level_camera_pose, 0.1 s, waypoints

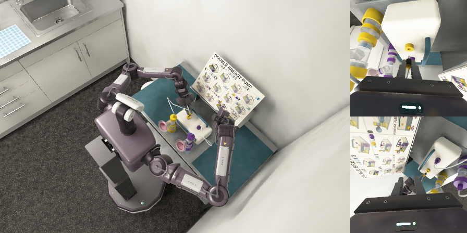R 323 1206 613, -7 72 69, -33 63 -70, 29. L 195 1391 715, 34 71 -62, 87 1 49, 13. Base. Camera 1553, 6 90 44, 100 -7 0
R581802403493572569467563430029 L549848429534571438587501549013 B500500500

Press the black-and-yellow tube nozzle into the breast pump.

R580802403493572569467563430029 L548848429534571439587500549007
